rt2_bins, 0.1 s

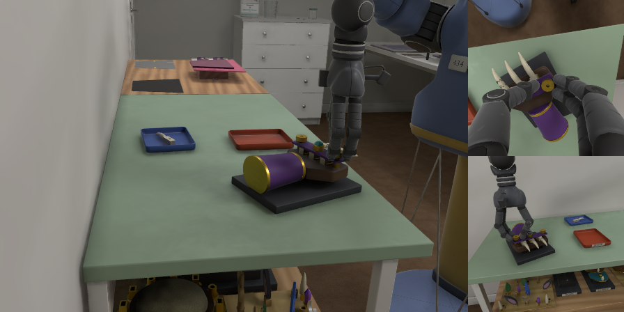R 717 90 923, -1 0 -100, 54 84 0, 24, tips 0 -24 177, 15 23 179, -15 23 179. Camera 1366 749 1225, -49 -80 -34, -86 51 3

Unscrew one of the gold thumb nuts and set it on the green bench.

0 128 128 128 128 128 91 215 128 128 128 128 128 128 128 128 128
